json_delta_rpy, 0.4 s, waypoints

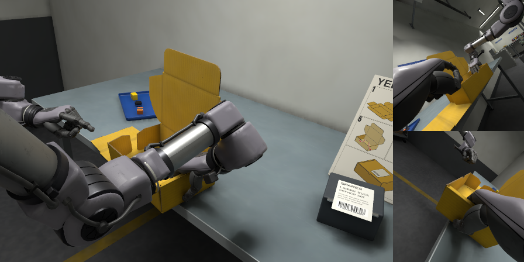R 479 -59 823, -8 11 -99, -14 98 12, 4, tips 17 44 123, 22 64 125, 5 62 125, -12 60 121, -31 61 110. L 364 248 878, 41 -62 -67, -42 52 -74, 0, tips 33 -78 95, 26 -110 121, 5 -41 64, -11 -37 58, -27 -36 55. Base. Camera 85 -513 1317, 60 65 -47, 74 -67 4

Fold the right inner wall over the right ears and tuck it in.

{"right": {"position": {"x": -1.2, "y": -4.3, "z": 0.0}, "rotation": {"roll": 0.0, "pitch": -0.1, "yaw": 0.1}, "grip": 0.00, "thumb": {"thumb_x": 0.4, "thumb_y": 15.3, "thumb_z": -7.1}, "index": {"index_x": -1.2, "index_y": -8.9, "index_z": -2.8}, "middle": {"middle_x": 0.0, "middle_y": -4.2, "middle_z": -1.8}, "ring": {"ring_x": -0.2, "ring_y": -0.4, "ring_z": -0.2}, "little": {"little_x": -0.4, "little_y": -0.2, "little_z": 0.0}}, "left": {"position": {"x": 1.6, "y": -4.2, "z": 0.0}, "rotation": {"roll": 0.2, "pitch": 0.5, "yaw": -0.1}, "thumb": {"thumb_x": 0.1, "thumb_y": 0.4, "thumb_z": -1.1}, "index": {"index_x": -0.1, "index_y": 0.6, "index_z": 0.1}, "middle": {"middle_x": 0.0, "middle_y": 0.1, "middle_z": 0.6}, "ring": {"ring_x": 0.1, "ring_y": 0.0, "ring_z": -0.1}, "little": {"little_x": 0.1, "little_y": 0.0, "little_z": -0.1}}, "base": {"forward": 0.1, "left": 0.4, "turn_left": 0.0}}
